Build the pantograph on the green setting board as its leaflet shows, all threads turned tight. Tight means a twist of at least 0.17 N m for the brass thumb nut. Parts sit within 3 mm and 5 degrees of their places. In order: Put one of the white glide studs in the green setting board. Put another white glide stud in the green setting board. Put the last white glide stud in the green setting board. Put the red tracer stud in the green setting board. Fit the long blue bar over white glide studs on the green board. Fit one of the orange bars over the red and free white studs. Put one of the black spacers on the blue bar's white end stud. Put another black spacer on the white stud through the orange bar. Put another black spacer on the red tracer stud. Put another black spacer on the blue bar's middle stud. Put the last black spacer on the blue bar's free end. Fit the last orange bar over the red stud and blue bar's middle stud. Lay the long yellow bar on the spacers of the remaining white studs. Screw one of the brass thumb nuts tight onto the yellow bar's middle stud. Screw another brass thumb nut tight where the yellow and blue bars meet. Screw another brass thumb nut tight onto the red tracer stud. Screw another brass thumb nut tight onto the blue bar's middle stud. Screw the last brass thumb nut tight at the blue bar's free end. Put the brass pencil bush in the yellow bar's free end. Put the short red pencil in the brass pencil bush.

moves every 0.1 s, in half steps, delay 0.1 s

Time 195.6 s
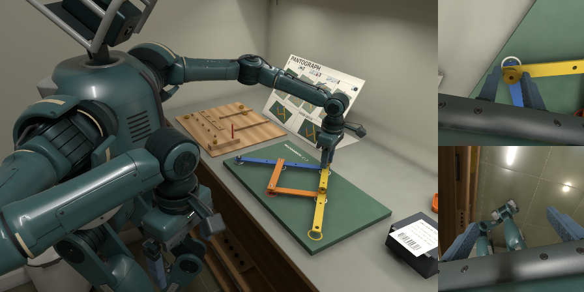C531 R483612344500600501443500418110e422566300 L587655472500600500446500416033e523582509

L498502500500384500500
L500502502500384500500e502496498
L500500500500386500500
L500498500500384500500
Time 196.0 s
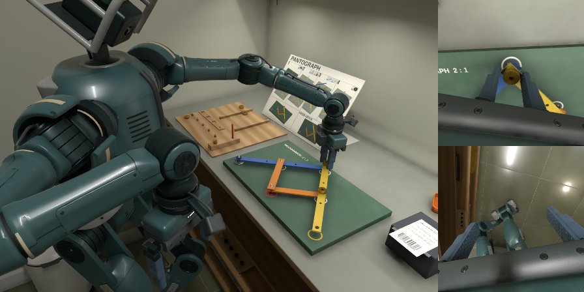C531 R483612344500600501443500418110e422566300 L587656473500600501530501405033e523582509

L500500500500384500500
L500500500500384500500e498496502
L500500500500382500500
L500500500500384500500
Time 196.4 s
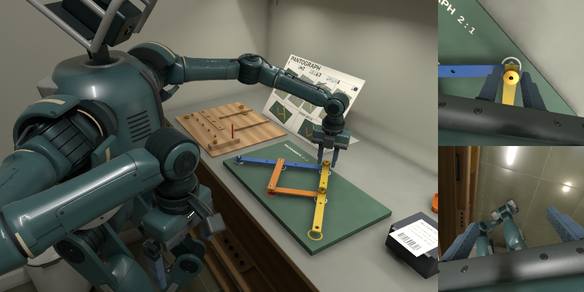C531 R483612344500600501443500418110e422566300 L586655472500600501593501463033e524581509

L500502500500384500500e498496502
L500500500500384500500
L500498498500394500466
L500500500500432500500
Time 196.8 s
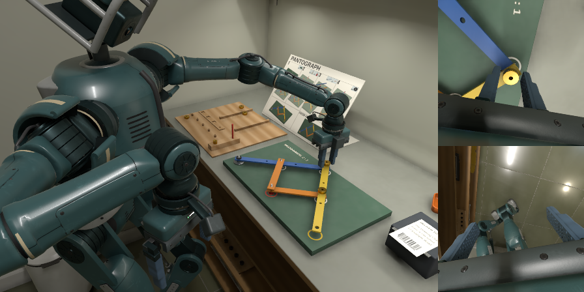C531 R483612344500600501443500418110e422566300 L586655472499600500588500547033e524581509

L500500500500476500500
hold
L500500500500508498500
L500500500500550498500e502494500
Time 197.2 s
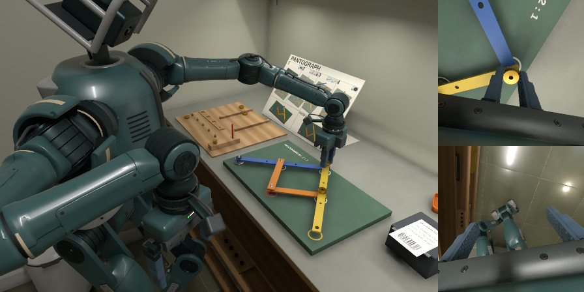C531 R483612344500600501443500418110e422566300 L586655472499600500577500563024e524581509

L500500500500594500500
L500500500500612500500
L500500500500614500500
L500500500500616500500e500500500
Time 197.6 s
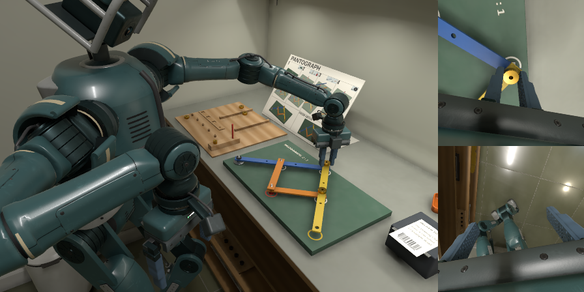C531 R483612344500600501443500418110e422566300 L586655472500600500600500500024e523581509

L502500500500616500500
L502500500500616500500
L500500500500616500500e500500500
L500500500500616500500
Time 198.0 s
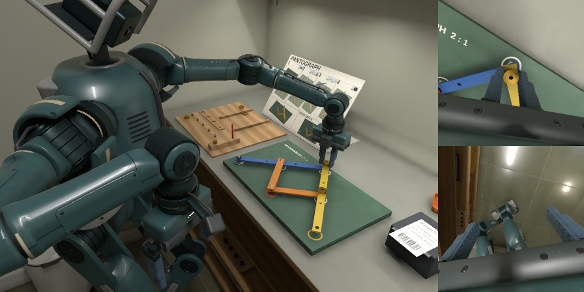C531 R483612344500600501443500418110e422566300 L586656472500600500564501424024e523582509

L500500500500618500500
L500500500500616500500e500498500
L500500500500616500500
L500500500500616500500
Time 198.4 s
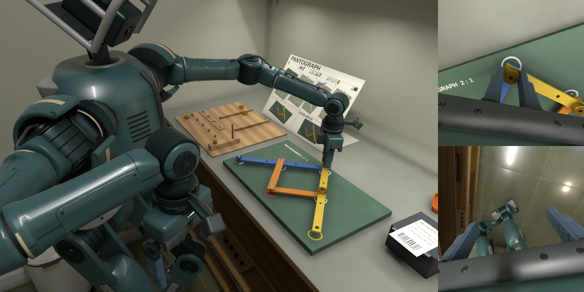C531 R483612344500600501443500418110e422566300 L586656472500600500482500402024e523582509

L500500500500616500500
L500500500500616500500e500498500
L500500500500618500500
L500500500500616500500
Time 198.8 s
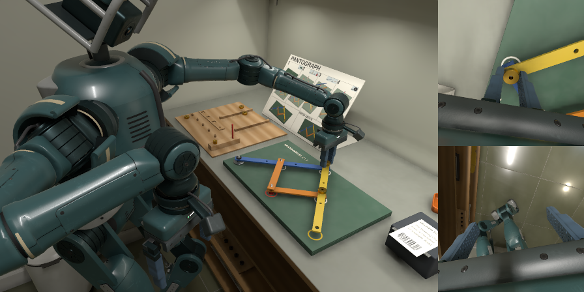C531 R483612344500600501443500418110e422566300 L587656472500600500413500451024e523582509

L500500500500618500500e500498500
L500500500500616500500
L500500500500614500500
L500500500500614500500
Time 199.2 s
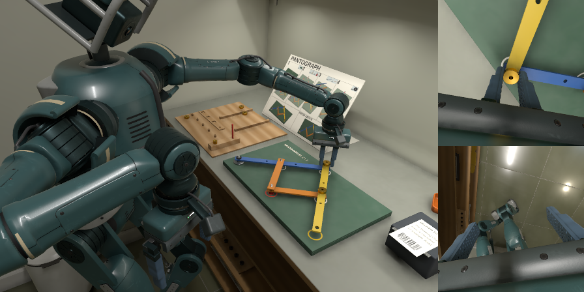C531 R483612344500600501443500418110e422566300 L587656472500600500407500537024e523583509

L500500500500616500500e500496498
L500500500500616500500
L500500500500616500500
L500500500500614500500
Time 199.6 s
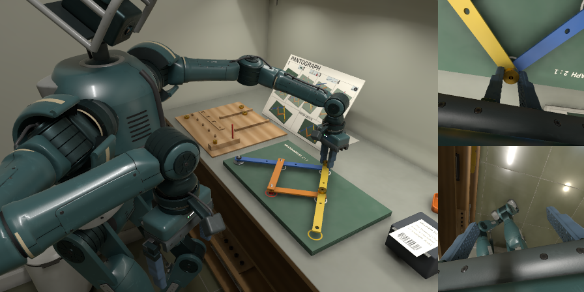C531 R483612344500600501443500418110e422566300 L587656472499600500469500595024e523583509

L500500500500608498500e499500504
L500500500500568498500
L500500500500524500500
hold
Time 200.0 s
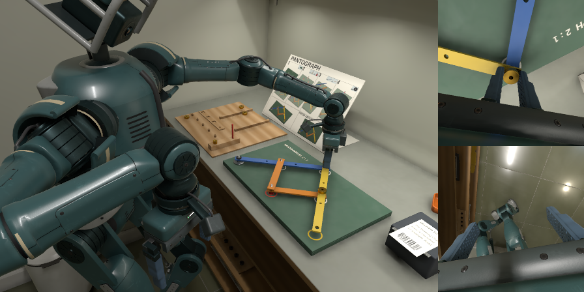C531 R483612344500600501443500418110e422566300 L586656472500600500531500595024e523583509

hold
L500500500500500500510
L500500500500500500509
hold
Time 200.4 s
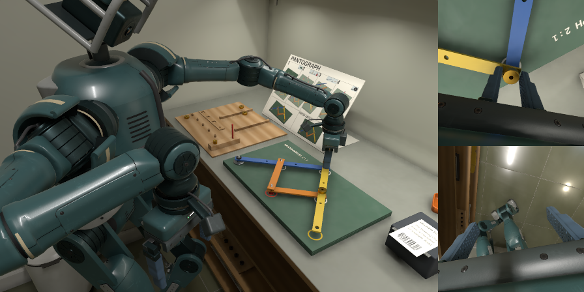C531 R483612344500600501443500418110e422566300 L587656472500600500531500595033e523583509

hold
L500500500500492500500
L500500500500450500500
L500500500500408500500e500496500
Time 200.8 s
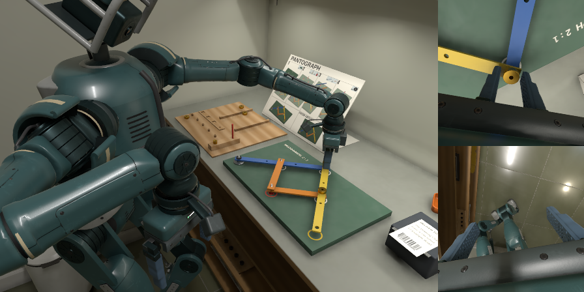C531 R483612344500600501443500418110e422566300 L587656472500600500524500597033e523583509

L500500502500390500500
L500500500500384500500
L500502500500382500500e502500498
L500500500500384500500
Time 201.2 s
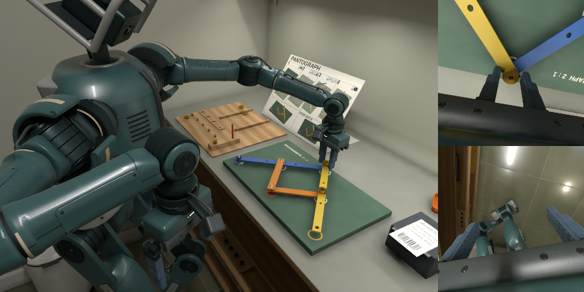C531 R483612344500600501443500418110e422566300 L586656472500600500444500583033e523583510

L500498500500382500500
L500500500500384502500e501494496
L500500500500386502500
L500498500500386500500
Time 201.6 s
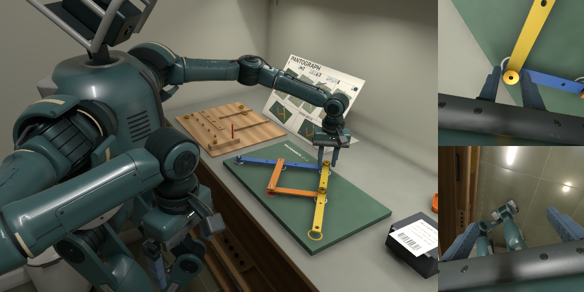C531 R483612344500600501443500418110e422566300 L587656472500600500400500509033e523583509

L500500500500384500500
L500500500500384500500e500494500
L500502500500386500500
L500500500500386500500
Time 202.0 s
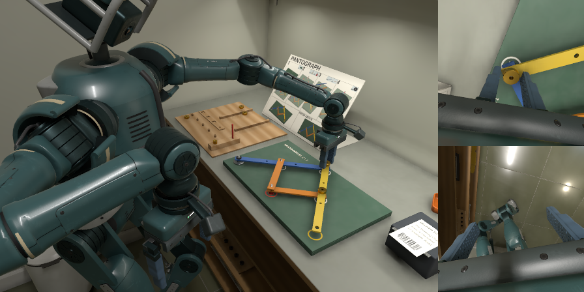C531 R483612344500600501443500418110e422566300 L587656472500600500429500429033e523582509

L498500500500384502500
L500500500500382502500e501494496
L500500500500384500500
L500498500500384500500
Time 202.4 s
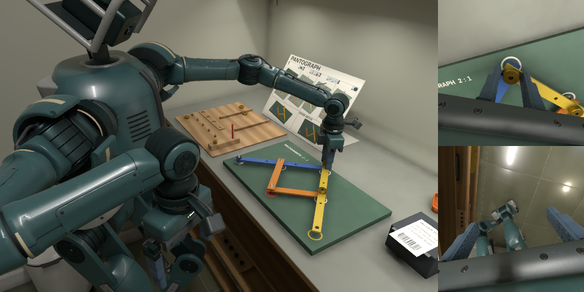C531 R483612344500600501443500418110e422566300 L587656472500600500509500400033e523582509

L500500500500384500500
L500500500500382500500e502496498
L500500500500384500500
L500500500500384500500
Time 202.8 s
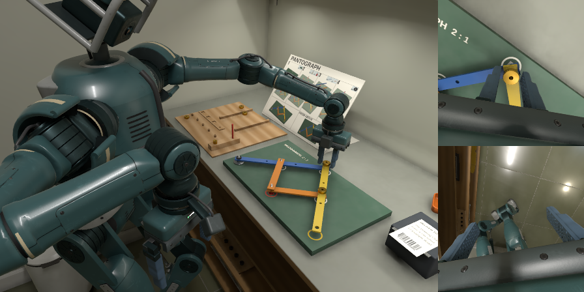C531 R483612344500600501443500418110e422566300 L587656472500600500589500454033e524581509

L500502500500384500500
L500500500500382500500e500494500
L500500500500386500500
L500500500500392500467
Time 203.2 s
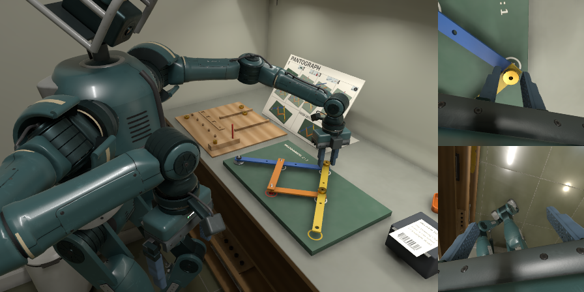C531 R483612344500600501443500418110e422566300 L587656472500600500596500529033e524581509

L500500500500434500500
L500500500500478500500
hold
L500500500500508500500
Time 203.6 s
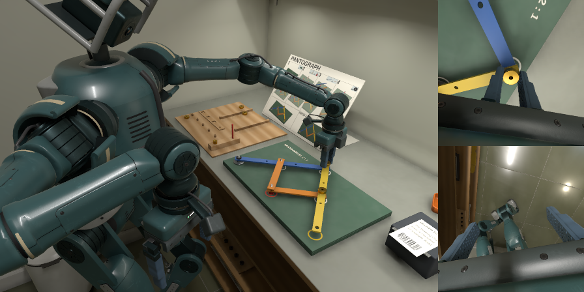C531 R483612344500600501443500418110e422566300 L586656472500600500576500564024e524581509

L500500500500550500500
L500500500500592500500e500494498
L500500500500612500500
L500500500500616500500
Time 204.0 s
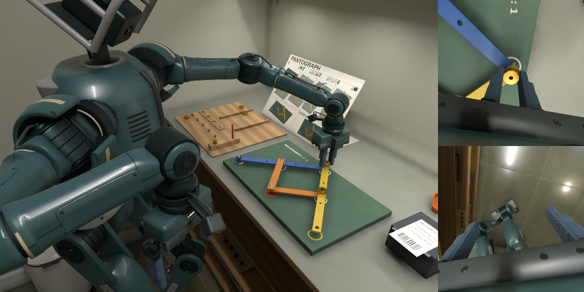C531 R483612344500600500443500418110e422566300 L586656472500600500597500522024e524581509

L500500500500616500500
L500500500500614500500e500498500
L500500500500616500500
L500500500500616500500
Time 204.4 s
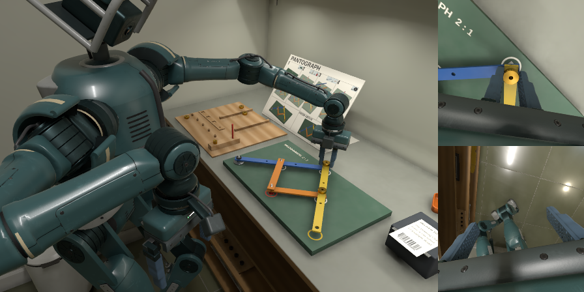C531 R483612344500600501443500418110e422566300 L586656472500600500580500440024e524581509

L500500500500618500500
L500500500500616500500e502500498
L500500500500616500500
L500500500500614500500
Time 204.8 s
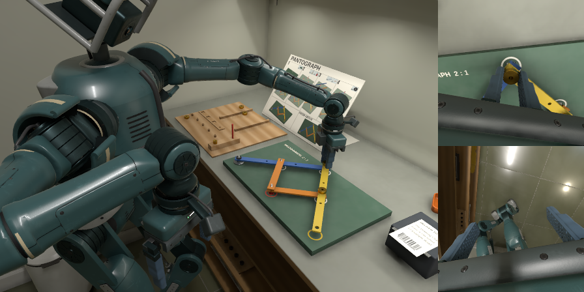C531 R483612344500600501443500418110e422566300 L587656472500600500504500400024e523582509

L500500500500616500500e500500500
L500500500500616500500
L500500500500614500500
L500500500500616500500e502502498
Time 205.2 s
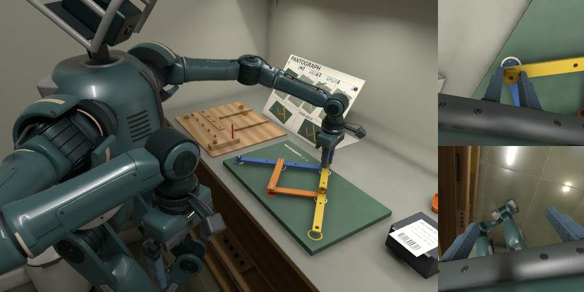C531 R483612344500600501443500418110e422566300 L587656472500600500419500442024e523583509

L500500500500616500500
L500500500500616500500
L500500500500618500500e503498496
L500500500500614500500
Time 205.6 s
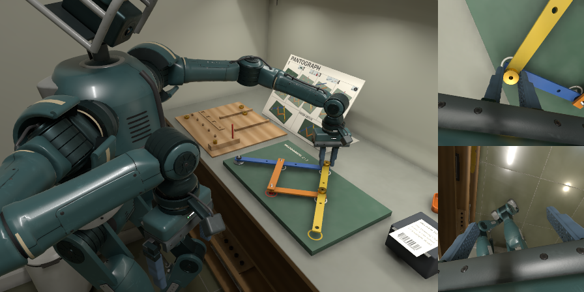C531 R483612344500600501443500418110e422566300 L587656472500600500401500515024e523583509

L500500500500614500500
L500500500500618500500
L500500500500616498500e499498504
L500500500500614498500
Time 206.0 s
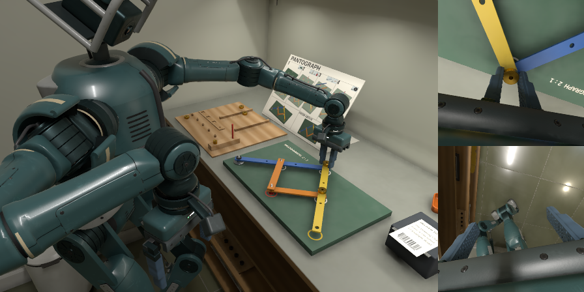C531 R483612344500600501443500418110e422566300 L587656472499600500449500586024e523584509

L500500500500616500500
L500500500500610500500e500500500
L500500500500570500500
hold
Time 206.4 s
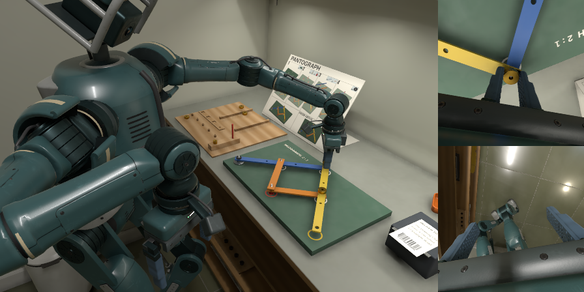C531 R483612344500600501443500418110e422566300 L586656472500600500529500596024e523583509

hold
hold
L500500500500500500510
L500500500500500500509
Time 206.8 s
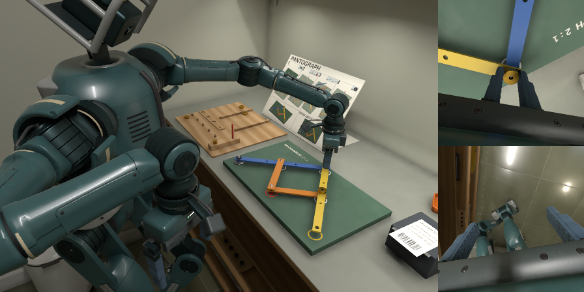C531 R483612344500600501443500418110e422566300 L586656472500600500530500595025e523583509

hold
hold
L500500500500482500500
L500500500500438500500
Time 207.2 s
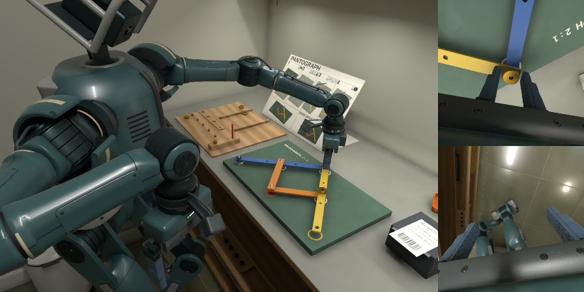C531 R483612344500600501443500418110e422566300 L586656472500600500529500596033e523583509

L500500500500402500500e500496500
L500500500500390500500
L500498500500388500500
L500500500500388500500e500498500
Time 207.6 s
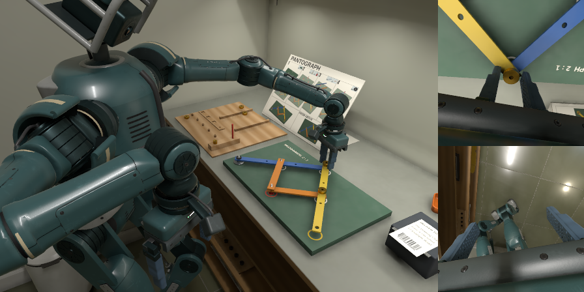C531 R483612344500600501443500418110e422566300 L587656472500600500459500591033e523583509

L500500500500386500500
L500500500500386500500
L500502502500388500500e502494498
L500500500500386500500
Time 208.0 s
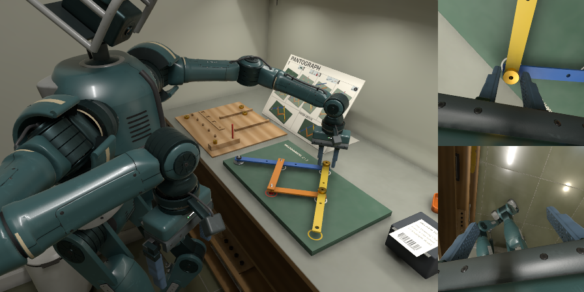C531 R483612344500600501443500418110e422566300 L586656472500600500404500528033e523583509

L500498500500386500500
L500500500500388502500
L500500500500388502500
L500500500500386500500e502494498
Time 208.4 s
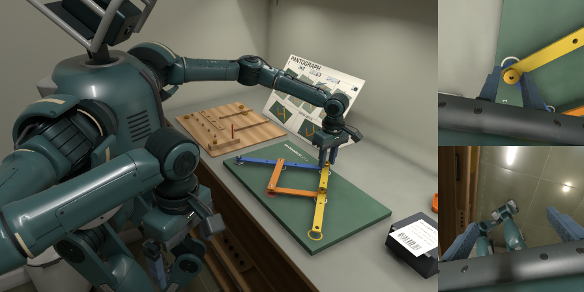C531 R483612344500600501443500418110e422566300 L587656472499600500422500437033e523583509

L500500500500388500500
L500500500500386500500
L500500500500388500500
L500500500500388500500e500496500
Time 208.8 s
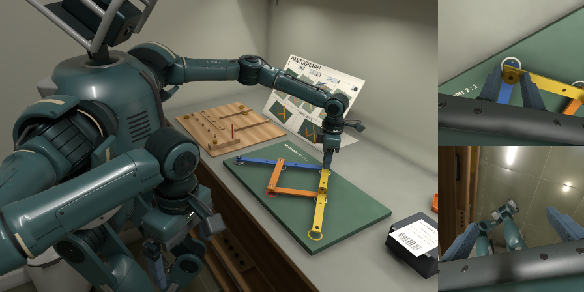C531 R483612344500600501443500418110e422566300 L587656472500600500486500401033e523582509

L500500500500388500500
L500500500500386500500
L498500500500386500500e500496502
L500500500500386500500
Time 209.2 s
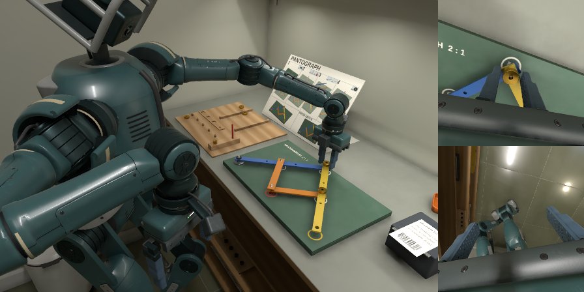C531 R483612344500600501443500418110e422566300 L586656472500600500565500424033e523582509

L500500500500386500500
L500500500500388500500e500498500
L500500500500386500500
L500500498500386500500e500496498
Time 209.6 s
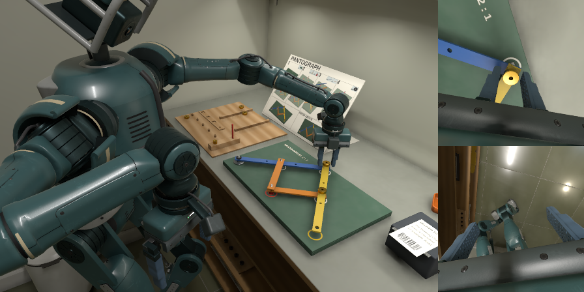C531 R483612344500600501443500418110e422566300 L587656472500600500600500501033e524582509

L500500500500406500467
L500500500500448500500
L500500500
hold
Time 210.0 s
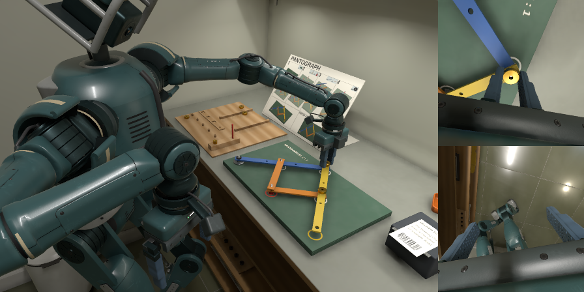C531 R483612344500600501443500418110e422566300 L586656472500600500585500553024e524581509

L500500500500518500500
L500500500500562500500
L500500500500598500500e498498502
L500500500500610500500
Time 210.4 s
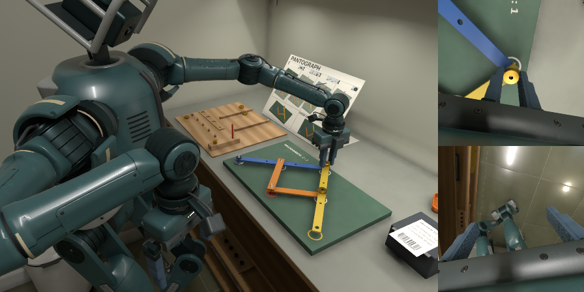C531 R483612344500600501443500418110e422566300 L587656472500600500597500524024e524582509

L500500500500612500500
L500500500500614500500e500500500
L500500500500614500500
L500500500500612500500
